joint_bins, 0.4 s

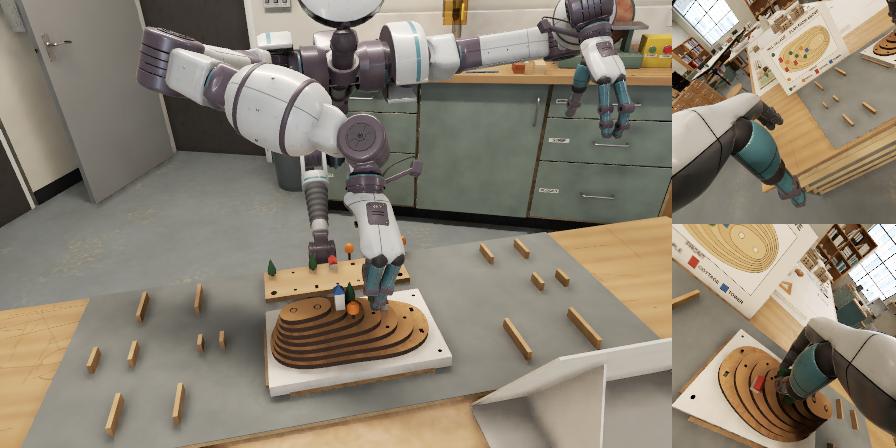R joints 146 27 -116 89 -112 64 -114, 911 -88 895, 2 -17 -98, 100 1 2, 4, tips 21 41 153, 24 74 155, 9 56 79. L joints 75 93 -17 122 84 -76 32, 605 474 1041, 0 0 -100, -100 0 0, 119, tips 21 14 152, 30 -130 154, 6 -130 154. Torso joints 281. Base. Camera 1500 -213 1393, -85 10 -51, 15 99 -6

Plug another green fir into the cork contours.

126 128 127 130 122 127 133 0 128 128 128 128 128 128 128 128 128 128 128 128 128 128 128 128 255 128 128 128 128 128 128 128 128 128 128 128 128 128
